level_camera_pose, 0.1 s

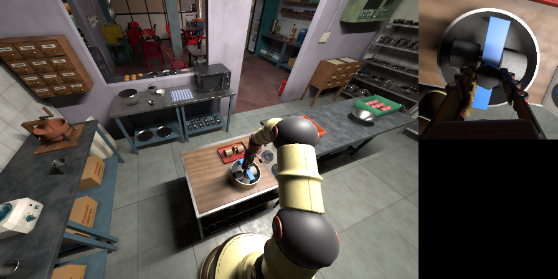R 273 853 551, 0 100 0, 82 0 57, 41. Base. Camera 1026, 0 72 69, 100 0 0
R568713388500600500582500557041 B500500500

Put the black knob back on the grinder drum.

R568714388500600500600500509032
